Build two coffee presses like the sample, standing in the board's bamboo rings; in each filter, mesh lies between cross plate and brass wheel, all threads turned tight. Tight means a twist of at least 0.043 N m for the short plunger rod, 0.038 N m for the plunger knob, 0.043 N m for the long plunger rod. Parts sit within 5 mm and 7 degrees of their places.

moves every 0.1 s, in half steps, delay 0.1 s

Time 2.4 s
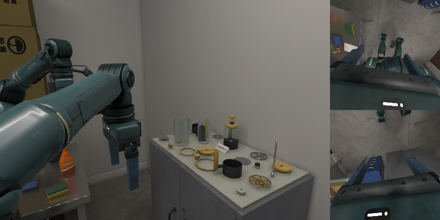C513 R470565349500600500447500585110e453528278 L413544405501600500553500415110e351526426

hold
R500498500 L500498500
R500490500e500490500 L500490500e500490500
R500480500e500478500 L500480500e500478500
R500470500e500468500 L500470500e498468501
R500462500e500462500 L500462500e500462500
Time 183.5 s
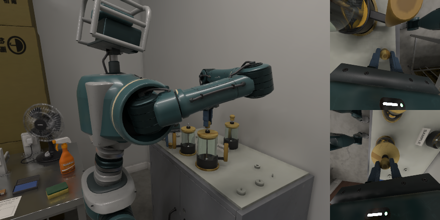C513 R542572458500600501575500566027e558514384 L502617507503599488401501483027e444529550

R500504500502610499500
R500504500500610500500
R501504502500612500500e492480503
R501504502499612498500
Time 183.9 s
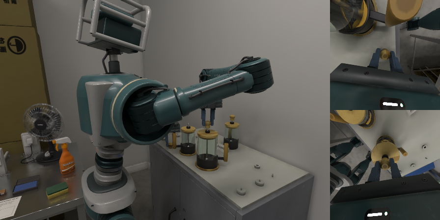C513 R542572458499600501600501490027e557510384 L502617507503599488401501483027e444529550

R500504500499612498500
R500504500500610500500
R500504500500610500500
R500504500500612500500e489474502
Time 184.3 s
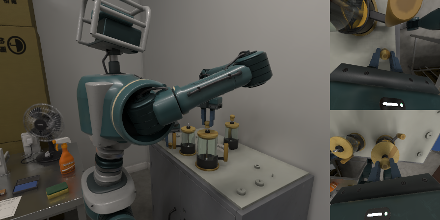C513 R542572458500600501561501420027e555507384 L502617507503599488401501483027e444530550

R500504500500612500500
R500504500500612500500
R500504500500612500500
R500504500500612500500
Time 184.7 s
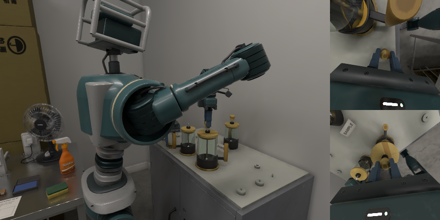C513 R542572458500600501482501402027e553501384 L502617507503599488401501483027e444530550

R500504500500610500500
R500504500500604500500e486474507
R500504500500566500500
hold
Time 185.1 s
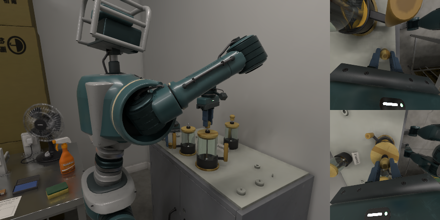C513 R542572458500600501417501444027e550496385 L502617507503599488401501483027e444529550

hold
hold
R500504500500500500510
R500504500500500500509
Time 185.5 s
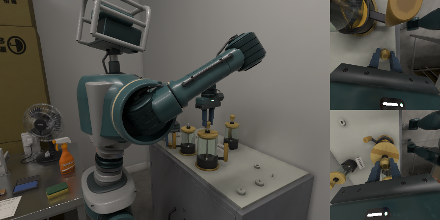C513 R542572458500600501416501445029e550496385 L502617507503599488401501483027e444529550

hold
hold
R498500501500476500500
R500500500500432500500
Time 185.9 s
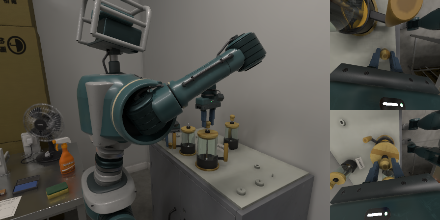C513 R542572458500600501420501440036e551497385 L502617507503599488401501483027e444529550

R500498500500402500500
R500498500500392500500
R500500500500390500500
R500500500500390500500
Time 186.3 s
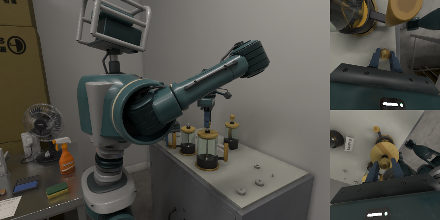C513 R542572458500600501485501401036e554503384 L502617507503599488401501483027e444529550

R500500500500392500500e507518500
R503500501500392500500
R502500499500390500500
R500500500500390500500
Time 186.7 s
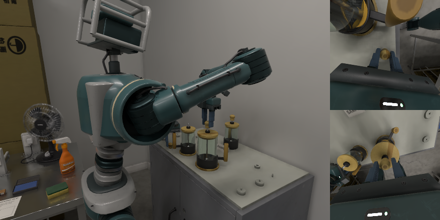C513 R542572458500600501570501428036e556507384 L502617507503599488401501483027e444530550

R500500500499392498500
R500500500500392500500e504512499
R500498500500390500500
R500500500500390500500
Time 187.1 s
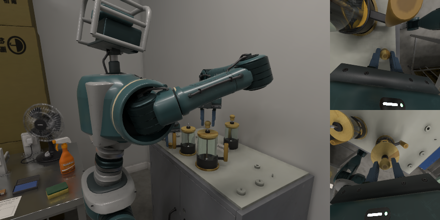C513 R542572458500600501600500491036e557511384 L502617507503599488401501483027e444529550

R500500500500390500500
R500500500500392500500
R500500500500392500500
R500500500500390500500e503510501
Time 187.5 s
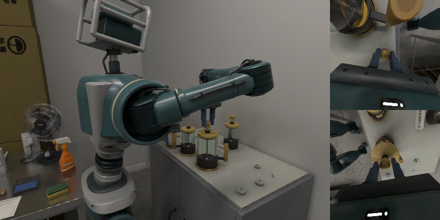C513 R542572458500600501575499566036e558515384 L502617507503599488401501483027e444530550

R500500500500390500500
R500498500500390500500
R500500500500392500500
R500500500500392500500
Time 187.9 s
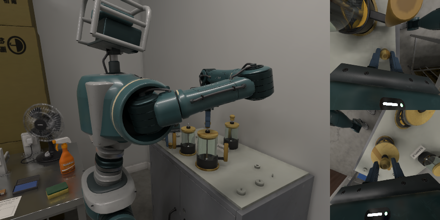C513 R542572458500600501503499600036e559518384 L502617507503599488401501483027e444529550

R500498500500392500500
R500500500500390500500e501506502
R500500500499390498500
R500500500499390498500
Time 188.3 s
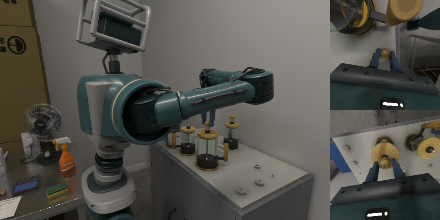C513 R542571458500600501429499571036e559520384 L502617507503599488401501483027e444529550

R500500500498416501500
R500500500500460500500
R500500500500488500500
hold
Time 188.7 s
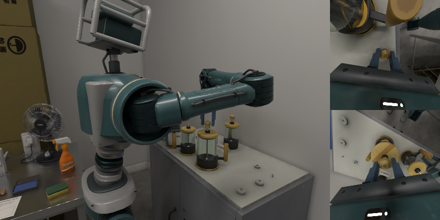C513 R542571458500600501408500538036e560522384 L502617507503599488401501483027e444529550

R500500500500502500465
R500500500500502500500
hold
hold
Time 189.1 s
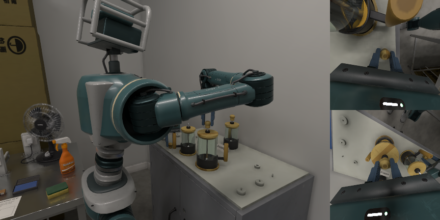C513 R542571458500600501408499539027e560522384 L502617507503599488401501483027e444529550

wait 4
R500502500
R500504500500508500500
R500504500500546500500
R500504500500586500500
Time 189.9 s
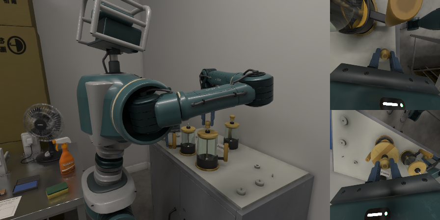C513 R542571458500600501410499544027e560521384 L502617507503599488401501483027e444529550

R500506500500606500500e497486499
R500506500500610500500
R500504500500610500500
R500504500500610500500
